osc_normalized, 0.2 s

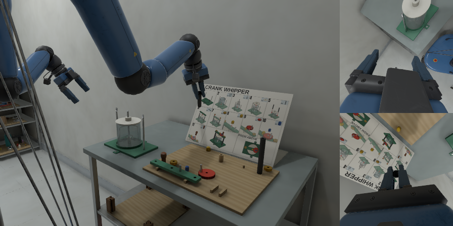R 654 -155 255, 43 4 -90, -68 67 -29, 16. L 393 328 233, 50 -30 -81, -83 -44 -35, 94. Base. Camera -197 -710 453, 74 62 -27, 65 -76 0

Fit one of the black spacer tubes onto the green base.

[-0.021, 0.215, 0.048, 0.228, 0.047, -0.288, 1.00, 0.000, 0.000, 0.000, 0.000, 0.000, 0.000, -1.00, 0.000, 0.000, 0.000]
